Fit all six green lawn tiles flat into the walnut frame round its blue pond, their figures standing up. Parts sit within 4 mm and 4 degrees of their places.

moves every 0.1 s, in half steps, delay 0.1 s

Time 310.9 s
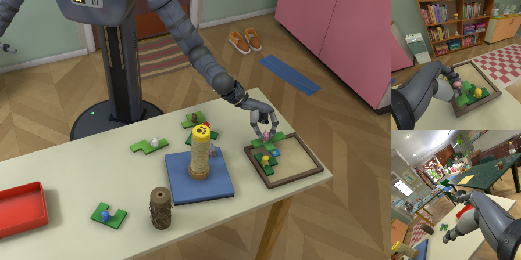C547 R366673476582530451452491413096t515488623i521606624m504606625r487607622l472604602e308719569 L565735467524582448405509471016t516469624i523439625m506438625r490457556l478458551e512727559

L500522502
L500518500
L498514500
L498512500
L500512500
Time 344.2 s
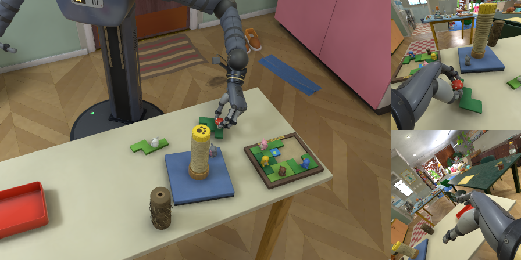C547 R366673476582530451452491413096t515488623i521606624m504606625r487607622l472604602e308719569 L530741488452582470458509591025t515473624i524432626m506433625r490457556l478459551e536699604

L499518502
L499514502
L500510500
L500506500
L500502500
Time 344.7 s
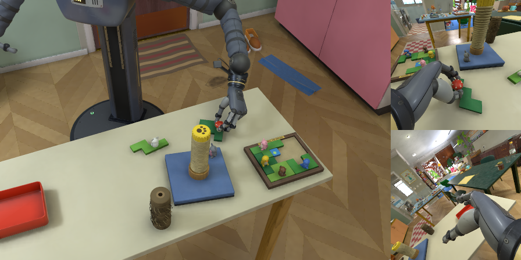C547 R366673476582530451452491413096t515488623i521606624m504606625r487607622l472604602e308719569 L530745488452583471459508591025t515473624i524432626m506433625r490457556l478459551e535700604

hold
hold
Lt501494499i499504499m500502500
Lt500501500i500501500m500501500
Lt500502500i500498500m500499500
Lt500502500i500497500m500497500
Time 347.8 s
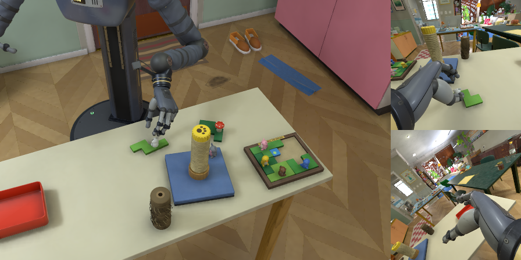C547 R366673476582530451452491413096t515488623i521606624m504606625r487607622l472604602e308719569 L473734471465580452443522579040t515481624i524426625m506425626r490460566l478461559e509732582

hold
hold
L502510500
L503522497
L505532495500500502500
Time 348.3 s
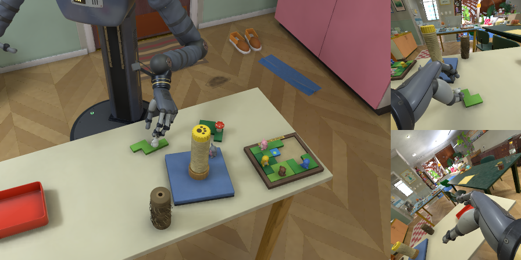C547 R366673476582530451452491413096t515488623i521606624m504606625r487607622l472604602e308719569 L473736471465580452443522579040t515481624i524426625m506425626r490460566l478461559e508733582

L507538494t500499500i500501500m500501500
L507538494t500494499i500503499m500503499r500500499l501500499
L503532495t500496500i500504500m500504500r499500500l501500500
L501522496i500501500m500501500
L501516498t500495499i500503500m500503499r500500498l500500499e504496501
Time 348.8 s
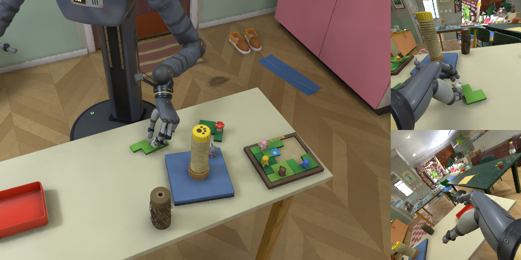C547 R366673476582530451452491413096t515488623i521606624m504606625r487607622l472604602e308719569 L475745469465580452442522579033t515477624i524429625m506429625r490460566l479461559e506734585

Lt500499500i500501500m500501500r501500500l500500501e506496499
Lt500495499i500503499m500503499r500500499l500500499
Lt500501500i500501500m501500500r500500501l500500501
Lt500495500i500503500m500502500r500500499l500500499
Lt500499501i500505501m500506501r500500501l500500501
Lt500498501i500504501m500509501
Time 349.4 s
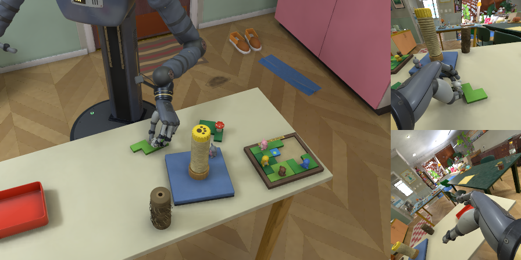C547 R366673476582530451452491413096t515488623i521606624m504606625r487607622l472604602e308719569 L475746469465580452442522579026t515472624i524432625m506431625r490460565l479461559e507734585

Lt500497500i500505500m500505500
Lt500496500i500505500m500501500
Lt500496499i500503499m500502499l501500499
Lt500492498i499503499m500505498r500500497l501500498
Lt501488496i499505498m500508497l501500497
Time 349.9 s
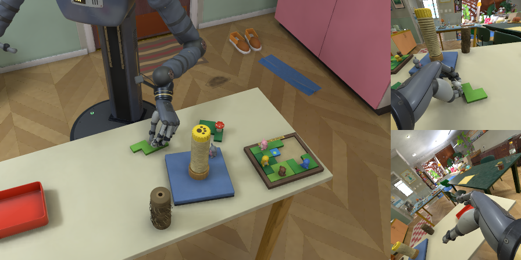C547 R366673476582530451452491413096t515488623i521606624m504606625r487607622l472604602e308719569 L475746469465580452442522579019t515471624i524438625m506436626r490460566l479461559e507734585

Lr500500497
Lt501488497i499506498m500508497r500500497l501500497
Lt500492498i500503499m500506498r500500497
Lr500500497l500500498
Lr500500497l500500498
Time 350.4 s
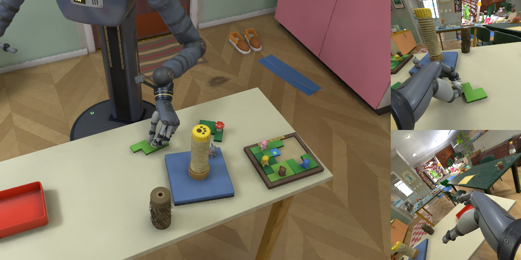C547 R366673476582530451452491413096t515488623i521606624m504606625r487607622l472604602e308719569 L475746469465580452442522579017t516470624i524439625m507437625r490460562l479461555e507734585

Ll500500498
L500492500
L504480499r500499498l500499498
L518456500500494500500
L535434502500488500500
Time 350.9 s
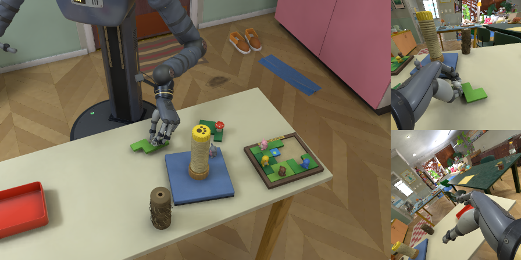C547 R366673476582530451452491413096t515488623i521606624m504606625r487607622l472604602e308719569 L476743469465580452442522578017t515470624i524439625m507437626r490460558l479460552e508733584

L558426503500480500500r499499499l500499499
L575430503502476500500
L583436503502472500500e522484480
L589442502500470500500t500490497i499503499m499507497r500498499e520484481
L595460502500468500500t500488497i499504499m499508497e511490487
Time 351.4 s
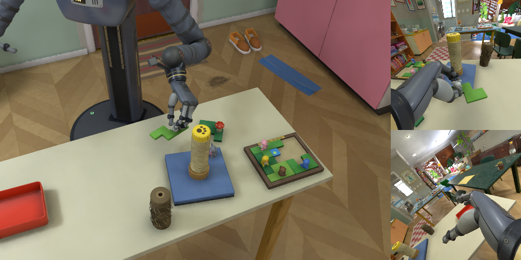C547 R366673476582530451452491413096t515488623i521606624m504606625r487607622l472604602e308719569 L494725470476581446427521565017t515470624i524439625m507437626r490459557l478459551e512730580

L601480503500466498500t500490497i499503499m499507497e506496492
L605492502500464498500t500491498m500506498e503498495
L605498502500462500500e502498491
L605500502500462500500t500490497m500507497e503496487
L605500502502464500500t501488496e505496485
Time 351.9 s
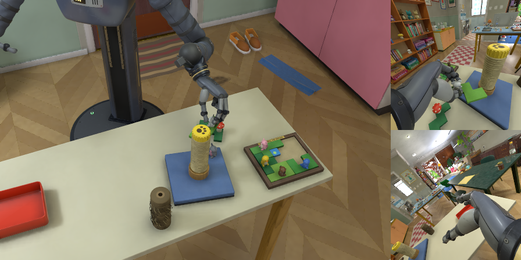C547 R366673476582530451452491413096t515488623i521606624m504606625r487607622l472604602e308719569 L523721470495581441410521537017t515470624i523440625m506437625r490457556l478459551e514729578

L603500502502464500500t501487496i500503499m499508497e506494480
L603500502500464498500e507492476
L605500502500464498500e508490471
L605498500500464500500e509486467
L605498502500464500500e512482462
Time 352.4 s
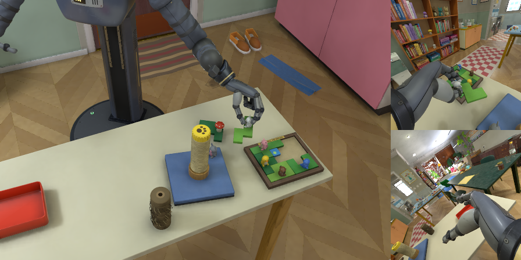C547 R366673476582530451452491413096t515488623i521606624m504606625r487607622l472604602e308719569 L556721471516581444402521502016t515470624i524439625m506437625r490457556l478459551e517726570

L605500502500464500500e513480460
L605500500502464500500e514476456
L605498500501464498500e517470451
L601500501500464498500e517466451
L593502501500468500500e515464451
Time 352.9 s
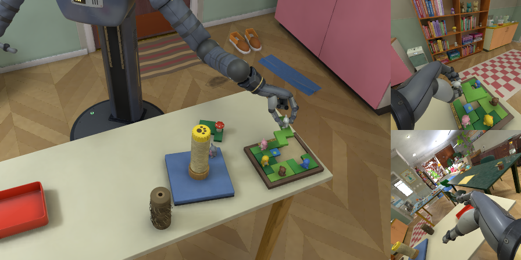C547 R366673476582530451451491413096t515488623i521606624m504606625r487607622l472604602e308719569 L582721471532581452406521473016t515470624i524439625m506437625r490457556l478459551e520720560

L566508499500476500500e510472463
L539516499500486498500
L516528500500494498500
L504536501t500492498i499502500m500506498
L498530500
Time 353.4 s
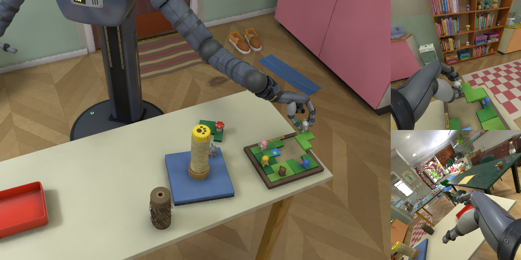C547 R366673476582530451452491413096t515488623i521606624m504606625r487607622l472604602e308719569 L596726472539581457412521458016t515470624i524439625m506437625r490457556l478459551e522715553

L498518500
L498508500
hold
hold
L498506500498500500500
L496516501497502503500
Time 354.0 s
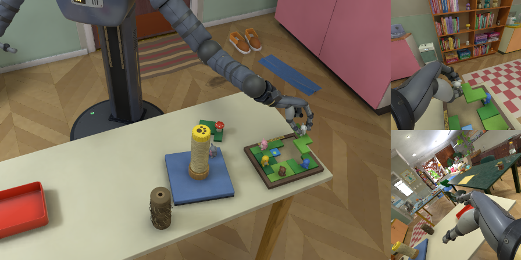C547 R366673476582530451452491413096t515488623i521606624m504606625r487607622l472604602e308719569 L595729472540581457412521458017t515470624i523439625m506437625r490457556l478459551e521717553

L496526501497502503500
L498530500
L500532502
L500530500
L498524500
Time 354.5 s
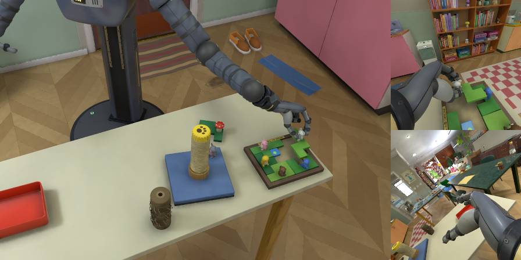C547 R366673476582530451452491413096t515488623i521606624m504606625r487607622l472604602e308719569 L595737472538581455411519459017t515470624i523439625m506437625r490457556l478459551e519719555

L498518500
L500514502t499491498
L500512502
L500510500
L500510500
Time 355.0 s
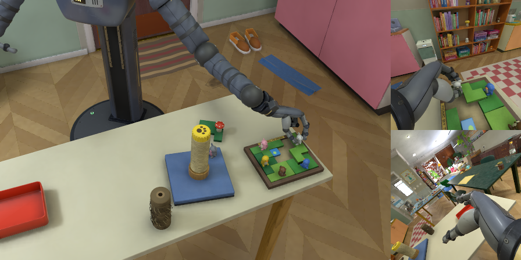C547 R366673476582530451452491413096t515488623i521606624m504606625r487607622l472604602e308719569 L595742472538581455411519459017t515470624i523439625m506437625r490457556l478459551e518720555

L500508500
L498506500
L498506500
L500508500
Lt500489497i500503499m500507498
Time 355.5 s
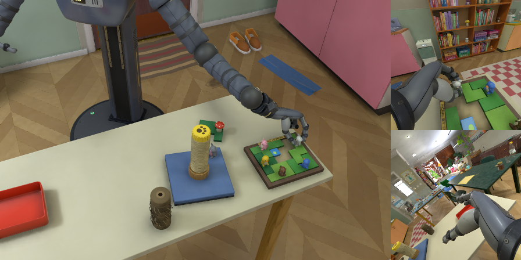C547 R366673476582530451452491413096t515488623i521606624m504606625r487607622l472604602e308719569 L595743472538581455411519459017t515470624i523439625m506437625r490457556l478459551e517720555

Lt500488497i500504499
Lt500488496m500508497
hold
L500506500
L500502500
L500496500
L500484500
L500474500e511492502
L500476500t499492498i499502499m500506498
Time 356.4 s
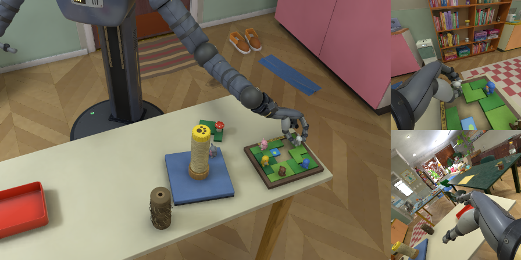C547 R366673476582530451452491413096t515488623i521606624m504606625r487607622l472604602e308719569 L595742472538581455411519459016t515470624i524440625m506437625r490457556l478459551e518720555

L500484500t500492498
hold
Li500501500
hold
hold
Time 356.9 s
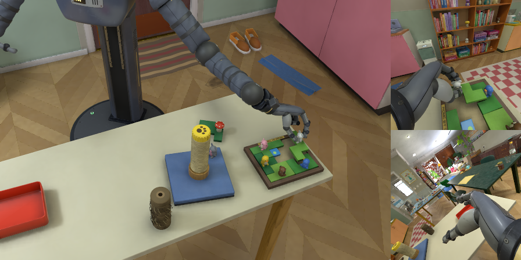C547 R366673476582530451452491413096t515488623i521606624m504606625r487607622l472604602e308719569 L595739472538581455411519459017t514470624i524439625m506437625r490457556l478459551e519719555

L500500502498496500500
L502502501497492503500
L502506500497492503500
L500512500
L500514500
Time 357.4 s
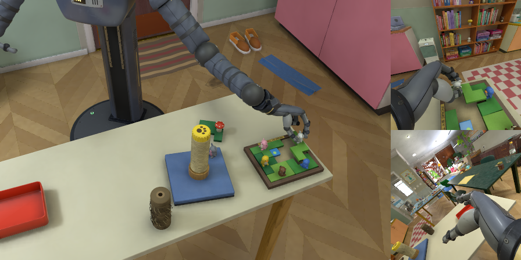C547 R366673476582530451452491413096t515488623i521606624m504606625r487607622l472604602e308719569 L595740472539581455413517454017t514470624i524439625m506437625r490457556l478459551e518719553

L500512502
L500510500
L498510500
L498510500
L500508500
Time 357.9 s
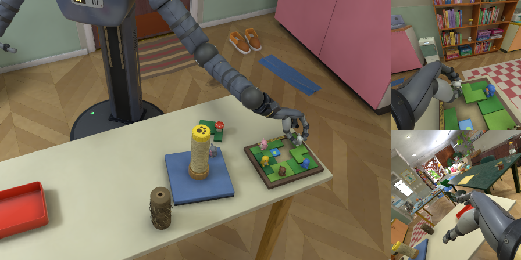C547 R366673476582530451452491413096t515488623i521606624m504606625r487607622l472604602e308719569 L595743472539581455413517454017t514470624i524439625m506437626r490457556l478459551e517720553

hold
L500504502t501490498i499503499
hold
hold
Lt501491498i500502499
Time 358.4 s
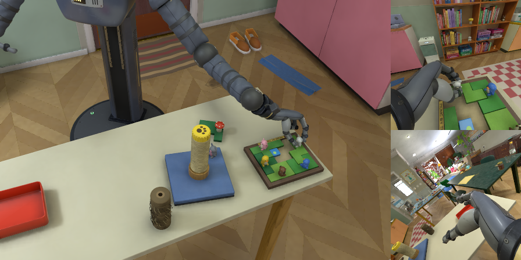C547 R366673476582530451452491413096t515488623i521606624m504606625r487607622l472604602e308719569 L595744472539581455413517454017t515470624i523440625m506437626r490457556l478459551e517720553

hold
Lt501493498i500501499m500505498
Lt500498499i500501500m500502499
Lt500501500i500499500m500499500
Lt500502500i500498500m500498500
Lt500503500i499496500m500497500
Lt500504500i499495500m500496500
Lt500505500i500492500m500494500r500500503l500500503
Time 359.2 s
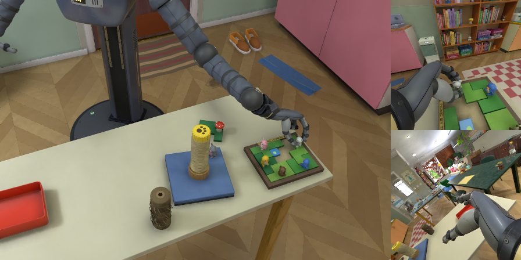C547 R366673476582530451452491413096t515488623i521606624m504606625r487607622l472604602e308719569 L595744472539581455413517454023t515473624i523436625m506434626r490457556l478459551e517720553

Lr500501504l500501503
Lr500502507l501502506
Lr500501504
Lt500504500i500496500m500497499r500499503l500500503
L498492499r500500502l500500502
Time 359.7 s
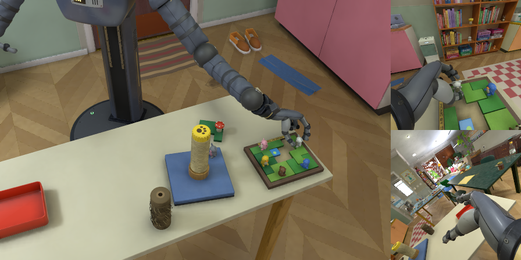C547 R366673476582530451452491413096t515488623i521606624m504606625r487607622l472604602e308719569 L595744472539581455413517454034t515478624i524429625m506428625r490459563l479461557e517720553

L496480499m500498500r500500502l500500502
L491460498
L482446500502502500500t501504500i500496500m500495500r500501501
L459452508504506501500r500501501
L434470516504510501500e493518532
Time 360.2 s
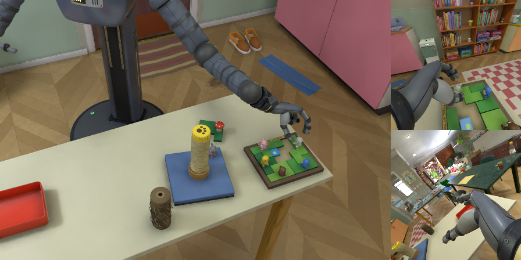C547 R366673476582530451452491413096t515488623i521606624m504606625r487607622l472604602e308719569 L592735472539581456412518456044t515482624i524424625m506424625r490459565l478461559e518720553

L412486521506512501500t500502500m500499500r500500501e487528542
L401496525508514500500e479532544
L395502525508514500500e475532543
L395500525508514500500e476528538
L395500525508514500500e477526534
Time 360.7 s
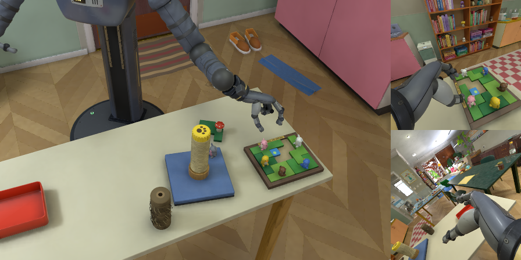C547 R366673476582530451452491413096t515488623i521606624m504606625r487607622l472604602e308719569 L567732478533584456408520467048t515485624i524422625m506421625r490459566l478461559e513727563

L395500525508514500500e479522532
L395502527510514500500e478520528
L395502525510514498500e477518524
L399504524508514498500e478516520
L408506521506514501500e479514515
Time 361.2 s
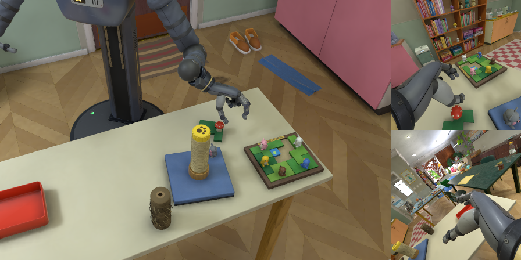C547 R366673476582530451452491413096t515488623i521606624m504606625r487607622l472604602e308719569 L538732485529586459405523481048t515485624i524422625m506421625r490459566l478461559e507732571

L436506515506510501500e486510509
L465504508
L486502501
hold
hold
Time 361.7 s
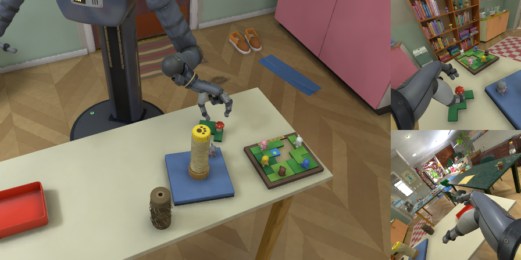C547 R366673476582530451452491413096t515488623i521606624m504606625r487607622l472604602e308719569 L526733488527588460404524487048t515485624i524422625m506422625r490459566l478461559e504735574

hold
L502510501500502498500
L504522501
L508534500
L510538500t500499500
L509536502t500495500i500502500m500502500r500500499
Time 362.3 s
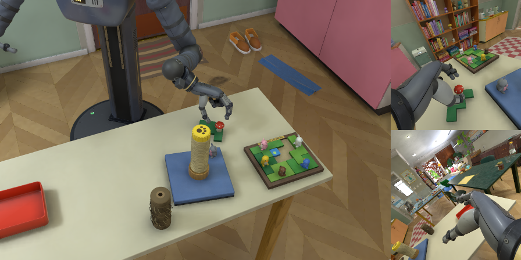C547 R366673476582530451452491413096t515488623i521606624m504606625r487607622l472604602e308719569 L527737488527587460404524488048t515485624i524422625m506422625r490459566l478461559e503735576

L509530502t500496500i500503500m500503500r500501500
L507524503t500496500i500504500m500504500e503498514
L504516501t500497500i500501500m500501500
Lt500499500i500502500m500502500
L500502500t500497500r500499500
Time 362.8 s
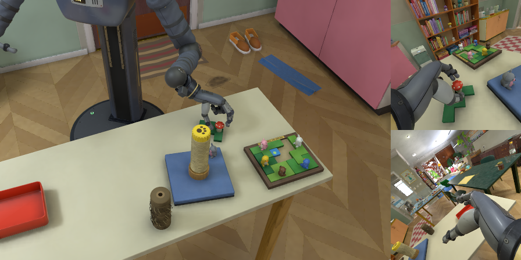C547 R366673476582530451452491413096t515488623i521606624m504606625r487607622l472604602e308719569 L529745488527587460404525488040t515480624i523425625m506425625r490460566l478461559e503736580

Li500502500m500503500
Lt500490500i500510500m500510500
Lt500496500i500506500m500505500
Lt500496499i500502500m500501500r500500499
Lt500492498i500501500m500502499r500500497l501500498
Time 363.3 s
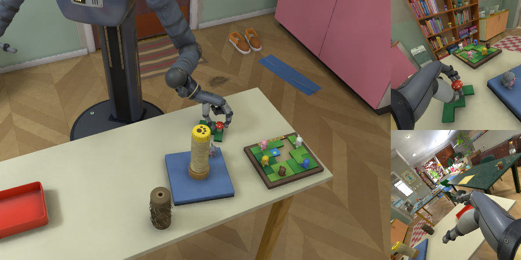C547 R366673476582530451452491413096t515488623i521606624m504606625r487607622l472604602e308719569 L529745488527587460404525488027t515474625i524432625m506432625r490460566l478461559e503736580

Lt501488497i499503499m500504498
Li499504499m500505498r500500497l501500497
Lt501490498i499506499m500507498r500500497
Ll500500498
Lr500500497l500500498
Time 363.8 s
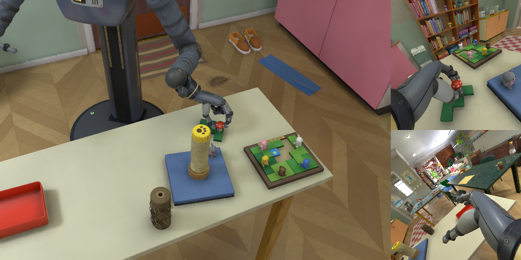C547 R366673476582530451452491413096t515488623i521606624m504606625r487607622l472604602e308719569 L529745488527587460404525488025t515472624i523432625m507431625r490460562l479460556e503736580

Ll500500498
L500498500t501489497r500500497l500499498
L500492500
L502482500r500499498l500499498
L509458496500506500500
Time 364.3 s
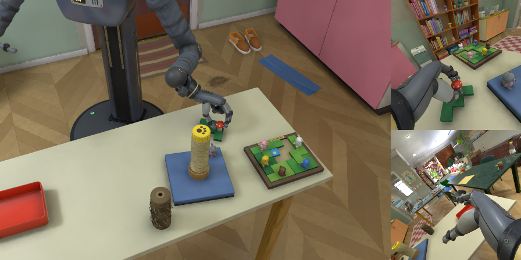C547 R366673476582530451452491413096t515488623i521606624m504606625r487607622l472604602e308719569 L529743488527587460404525488025t515472624i523433625m507432625r491460558l479459553e503736580

L522438489500512500500
L543430480498522500500m499506498r499499499l500499499e549472491
L559436472498530500500e559464498
L568458468500534500500e554464510
L572480467500536502500r500499499e545466518
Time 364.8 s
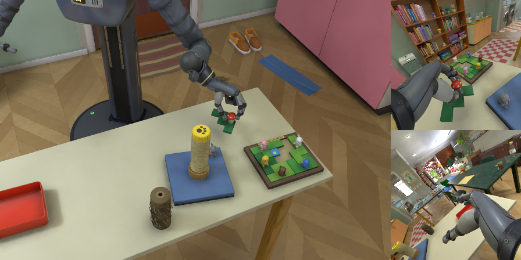C547 R366673476582530451452491413096t515488623i521606624m504606625r487607622l472604602e308719569 L541728482518587455403524509025t515472624i523432625m506432625r490458557l478458551e515728578

L572492467499536502500e542466521
L572498467498536500500
L572500467500536500500
L572500467498538500500
L572502465498536500500
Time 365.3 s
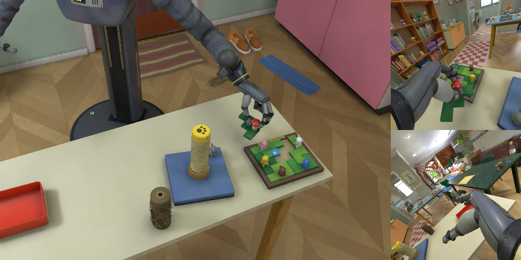C547 R366673476582530451452491413096t515488623i521606624m504606625r487607622l472604602e308719569 L560726472500587451412523542025t515472624i523432625m506432625r490458556l478458551e526718581

L572502465498536500500
L572502465498536500500e550434484
L572502467500536500500e547428473
L571506469500534500500e536434459
L563506471498530500500
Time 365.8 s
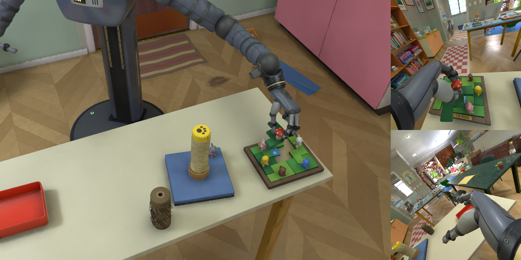C547 R366672476582530451452491413096t515488623i521606624m504606625r487607622l472604602e308719569 L578727462483587454431523569025t515472624i523432625m506432625r490458556l478458551e538701575

L545506481500520500500
L524504490500510500500
L510502498
hold
hold
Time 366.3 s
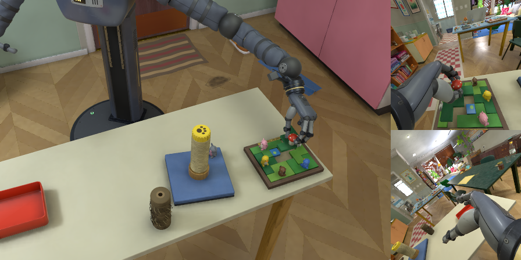C547 R366673476582530451452491413096t515488623i521606624m504606625r487607622l472604602e308719569 L585727459478587455438523575025t515472624i523432625m506432625r490458556l478458551e539696567

L500502500
L500504500500500498500
L500512502497500497500
L499520504
L499530502
L500534500
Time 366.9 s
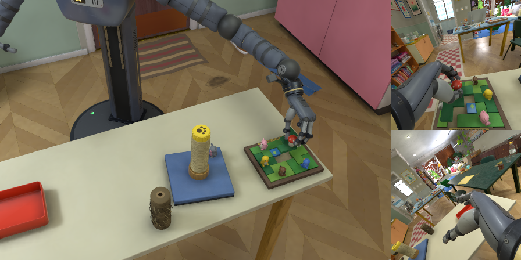C547 R366673476582530451452491413096t515488623i521606624m504606625r487607622l472604602e308719569 L585731460479587454439525575025t515472624i523432625m506432625r490458556l478458551e538699568

L500534500
L500530500
L500522500
L500516500
L500514500
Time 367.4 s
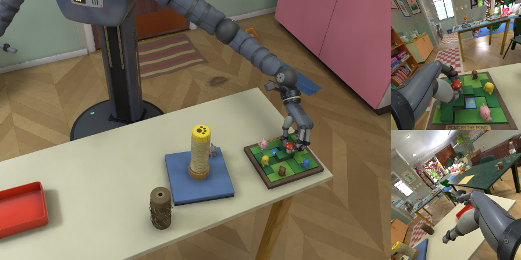C547 R366673476582530451452491413096t515488623i521606624m504606625r487607622l472604602e308719569 L585738460479587454439525575025t515472624i523432625m506432625r490458556l478458551e536702566

L500512500500500498500
L500510500
L499510502
L499508502
L500506500
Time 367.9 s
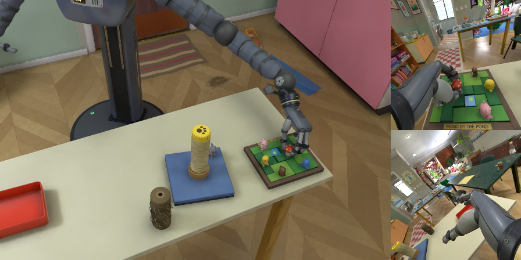C547 R366673476582530451452491413096t515488623i521606624m504606625r487607622l472604602e308719569 L585742460480587454439525575025t515472624i523432625m506432625r490458556l478458551e535703566

L500504500t500490497i499506498r500499500
L500504500
hold
Lt500494499i500503499m501503499
hold
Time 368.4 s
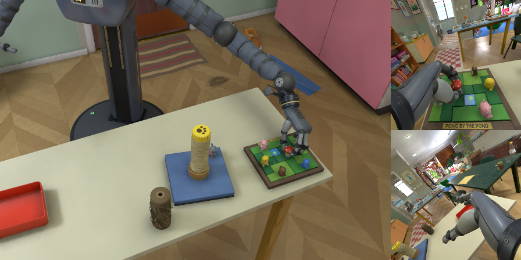C547 R366673476582530451452491413096t515488623i521606624m504606625r487607622l472604602e308719569 L585743460480586454439526575025t515472624i523432625m507432625r490457556l478458551e535704565

hold
Lt500497500i500502500m500502500
Lt500500499i499500500m499500500
Lt500501500i500499500m499499500
Lt500503500i500497500m500498500
Lt500504500i500496500m500496500
Lt500506500i500494500m500495500r500501502l500501501
Lt500506500i500496500r500500504l500500503
Lr500502506l500501504
Lr500501503
